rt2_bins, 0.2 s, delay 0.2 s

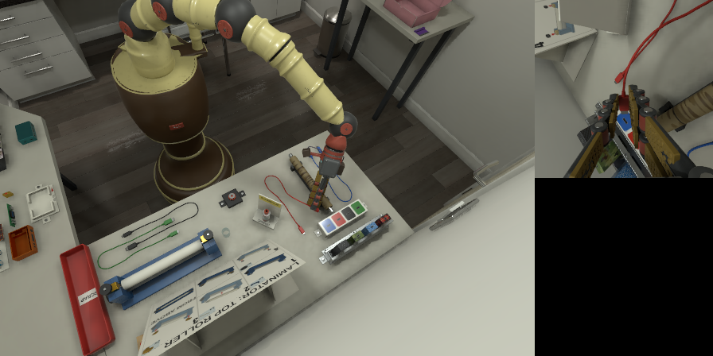R 783 372 910, 45 -39 -80, -66 46 -59, 15. Base. Camera 1048 52 1757, -43 21 -88, 37 93 4

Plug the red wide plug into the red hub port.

0 127 132 132 108 125 151 239 128 128 128
